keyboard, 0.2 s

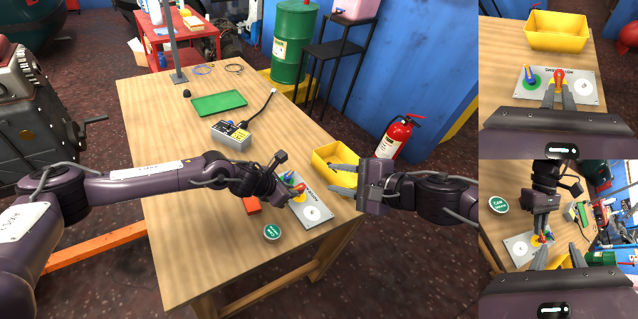R 228 436 368, -50 53 68, -1 -79 61, 42. L 152 560 422, 68 65 34, 44 0 -90, 14. Camera 619, 0 71 70, 100 0 0

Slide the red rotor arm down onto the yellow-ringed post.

L> a1 f5 s1 x14
